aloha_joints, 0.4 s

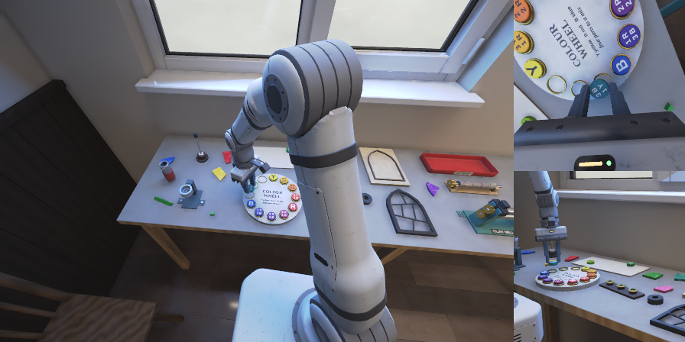R joints -35 29 113 -6 44 154, 446 250 822, -5 -12 -99, -91 42 -1, 31. Torso joints 414. Camera 0 161 1442, 64 9 -76, 14 -99 0
[-0.609, 0.514, 1.976, -0.101, 0.765, 2.692, 0.28, 0.414]

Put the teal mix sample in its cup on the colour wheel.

[-0.618, 0.530, 1.988, -0.091, 0.741, 2.775, 0.24, 0.414]
